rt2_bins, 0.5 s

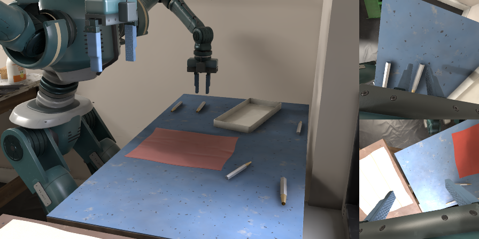R 391 -345 313, 0 0 -100, 0 100 0, 110. L 262 423 57, 1 0 -100, 97 23 1, 29. Base. Camera 878 -1055 475, -41 85 -32, 90 44 1

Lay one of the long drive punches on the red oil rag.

0 128 128 128 128 128 128 0 140 86 123 129 128 117 172 128 128 128
